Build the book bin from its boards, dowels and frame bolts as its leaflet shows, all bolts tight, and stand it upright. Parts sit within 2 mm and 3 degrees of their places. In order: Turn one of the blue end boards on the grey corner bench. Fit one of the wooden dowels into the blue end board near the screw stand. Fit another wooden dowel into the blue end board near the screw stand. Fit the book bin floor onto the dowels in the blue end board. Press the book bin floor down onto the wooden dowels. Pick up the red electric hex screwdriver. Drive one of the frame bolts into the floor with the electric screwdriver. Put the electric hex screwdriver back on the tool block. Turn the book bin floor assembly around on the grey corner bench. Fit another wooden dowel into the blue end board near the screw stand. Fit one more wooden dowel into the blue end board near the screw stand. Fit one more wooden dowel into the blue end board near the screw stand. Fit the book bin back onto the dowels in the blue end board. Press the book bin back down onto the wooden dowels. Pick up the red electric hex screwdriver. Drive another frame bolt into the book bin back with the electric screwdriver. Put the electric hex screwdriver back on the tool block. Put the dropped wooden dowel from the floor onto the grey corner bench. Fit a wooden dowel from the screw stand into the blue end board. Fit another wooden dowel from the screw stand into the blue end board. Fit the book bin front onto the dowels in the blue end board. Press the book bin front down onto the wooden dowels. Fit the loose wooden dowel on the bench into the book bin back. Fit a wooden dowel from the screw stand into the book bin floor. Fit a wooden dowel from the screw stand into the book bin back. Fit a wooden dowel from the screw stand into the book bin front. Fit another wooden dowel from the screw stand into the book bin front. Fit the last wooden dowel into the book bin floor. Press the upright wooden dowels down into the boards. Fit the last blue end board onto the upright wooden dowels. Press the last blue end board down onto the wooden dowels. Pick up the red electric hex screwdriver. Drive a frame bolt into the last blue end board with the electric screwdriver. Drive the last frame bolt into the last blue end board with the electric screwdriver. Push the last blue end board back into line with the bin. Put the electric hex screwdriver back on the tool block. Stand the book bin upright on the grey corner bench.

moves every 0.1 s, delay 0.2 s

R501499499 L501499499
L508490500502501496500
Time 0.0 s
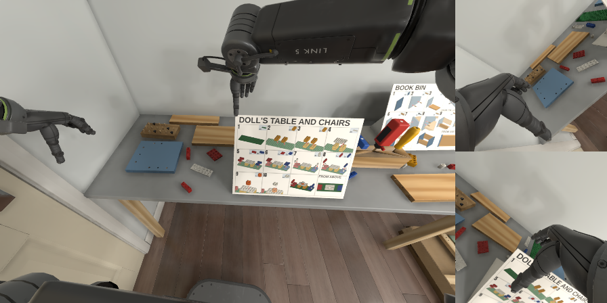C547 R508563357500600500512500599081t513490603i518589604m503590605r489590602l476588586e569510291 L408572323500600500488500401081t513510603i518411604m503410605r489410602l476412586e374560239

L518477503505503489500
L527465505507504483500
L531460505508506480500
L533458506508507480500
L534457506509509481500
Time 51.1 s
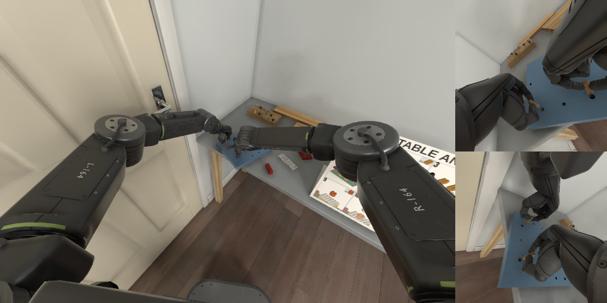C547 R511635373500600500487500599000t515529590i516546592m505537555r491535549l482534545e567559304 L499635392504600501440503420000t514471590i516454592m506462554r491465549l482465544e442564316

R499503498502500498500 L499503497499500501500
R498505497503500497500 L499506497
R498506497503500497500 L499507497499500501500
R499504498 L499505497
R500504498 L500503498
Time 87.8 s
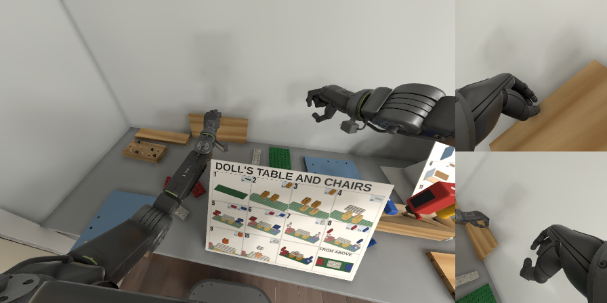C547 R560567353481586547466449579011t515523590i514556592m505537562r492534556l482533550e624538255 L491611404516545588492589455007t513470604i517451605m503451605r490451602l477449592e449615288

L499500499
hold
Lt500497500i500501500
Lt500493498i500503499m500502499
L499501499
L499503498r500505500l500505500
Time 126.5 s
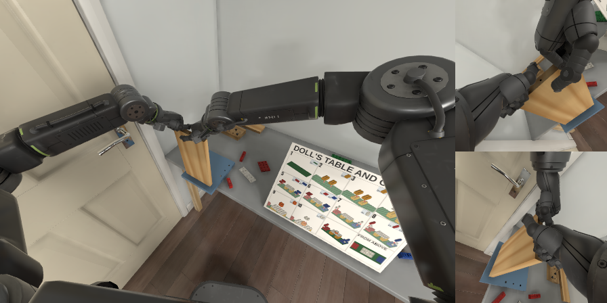C547 R480598350499600502433498574000t562572558i518535553m505533554r492532550l483532545e562532304 L457598361501600502446502416000t562427558i517464553m504465554r492469549l482468546e390560290

R501515499m499501499 L501516500m500501502
R501515499m501501499 L502516500m501501502
R502515500m502500500 L502516500m501501502
R503515500m504499501 L502517501m501499502
R503513501 L502518501m500498502
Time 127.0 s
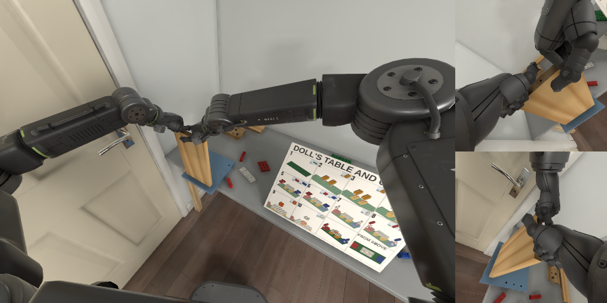C547 R479599350499600502433497574000t562572558i518535553m504535553r492532550l483532545e562533305 L457599362501600503446503416000t562427558i517464553m505467553r492469549l482468546e390561290

R504511501m503498502 L502518501m499496502
R504510502m501499501 L501518501m498495502
Rm498499500 Lm498494503
R503513502m496501499 L502515500
R503517502m496503497 L502512500m499498505
R502517501m496504497 L502511501m499501506
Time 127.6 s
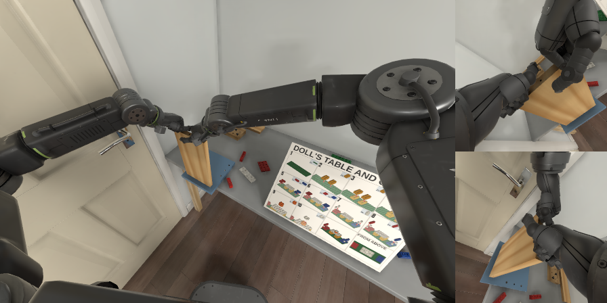C547 R479599350499600502432498574000t561572558i518535553m507533555r492532550l483532545e562533305 L457599362501600504446504416000t562427558i517464553m504464553r492469549l482468546e390561290

Rm498504498 Lm500502506
Rm499503500 L502511502m501502505
Rm502501502 Lm502502504
Rm503498505 Lm503500501
Rm503498506 Lm502498499
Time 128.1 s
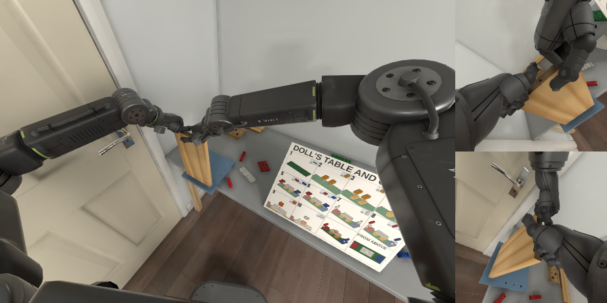C547 R479600350498600503433497574000t561572558i518535553m502536551r492532550l483532545e561533305 L457599361501600503446503416000t562427558i517464553m504468556r492469549l482468546e390561290

Rm503498506 Lm501497497
Rm503499505 L501509502m499497497
R502511501m502499503 L500504502m497497497
R502505502m499501499 L499495503m496496498
R503496502m496503496 L500482502m497498499
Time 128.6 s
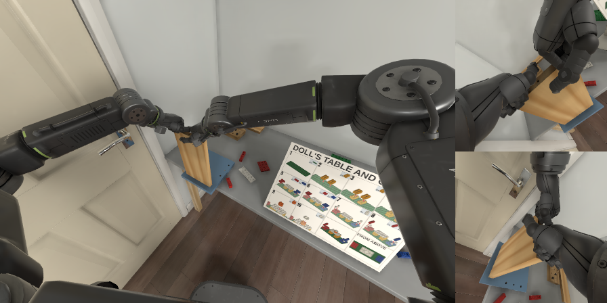C547 R479600350498600503432496574000t561572558i518535553m507532557r492532550l483532545e561533305 L457600361500600502446502416000t562427558i517464553m506466553r492469549l482468546e390561290

R503486500m496503495 L500470501m497500501
R506471494499501500500m496503496 L501472498m500503502
R512458487501501501500m499501498 Lm502503502
R521453480503503502500m501499501
R529453475505504503500
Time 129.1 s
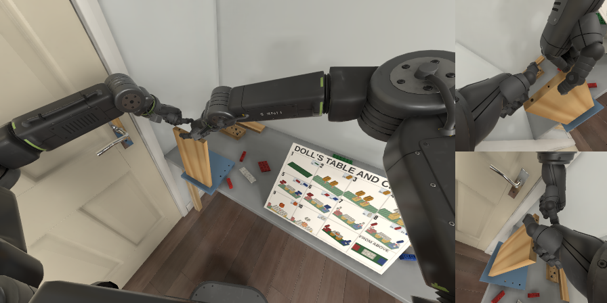C547 R481593347499600501433499574000t561572558i518535553m503535552r492532550l483532545e563530301 L457592360500600500446500416000t562427558i517464553m502465553r492469549l482468546e390558288

R534455473505504503500e540468474
R537455471505504504500e542470470 Le501497501
R537455470505504504500
R537454470506504504500
R537454470506504503500
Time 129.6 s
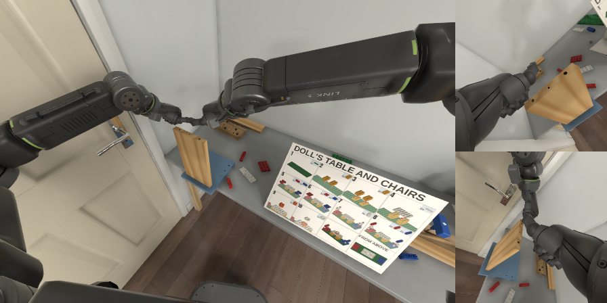C547 R493573338494599509437490577000t562572558i518535553m504534553r492532550l483532545e578517292 L457591360500600500446500416000t562427558i517464553m504466554r492469549l482468546e390558289

R537455470505504503500
R537456471505504503500
R537459473505505503500
R538467480506505504500e535500462
R541478490506505504500
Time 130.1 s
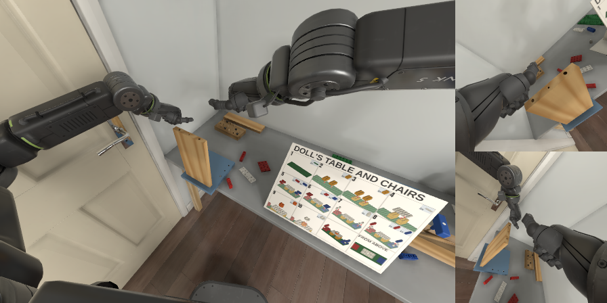C547 R508554326490598519443479580000t561572558i518535553m504534553r492532550l483532545e596509276 L457591360500600500446500416000t562427558i517464553m504466554r492469549l482468546e390557289

R543492503506504504500
R546506514506505504500
R547518523506505504500
R548523528506505504500
R548526530507505504500
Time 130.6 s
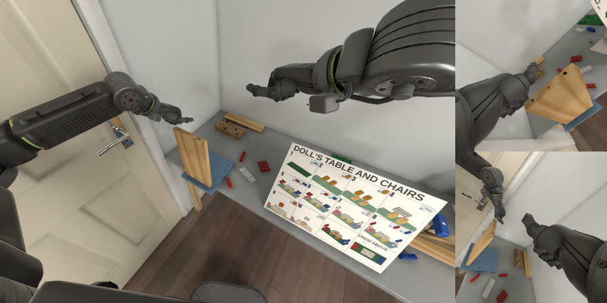C547 R526548326485595529451468581000t561572558i518535553m504534553r492532550l483532545e611514263 L457591360500600500446500416000t562427558i517464553m504466554r492469549l482468546e390557289

R548527530507505504500e520531486
R548527530507505504500
R548527530507505504500
R548527530507506504500
R546526529507506503500
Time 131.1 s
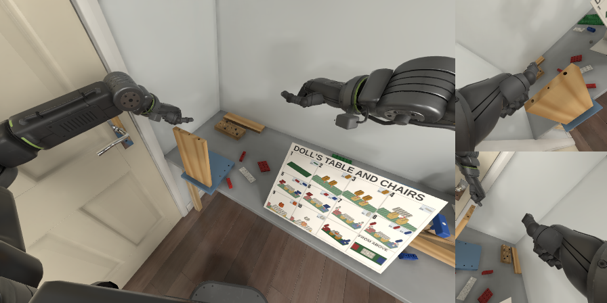C547 R545558339481591538458458580000t561572558i518535553m504534553r492532550l483532545e622529257 L457591360500600500446500416000t562427558i517464553m504466554r492469549l482468546e390557289

R533518520505504502500
R517509509
hold
hold
hold
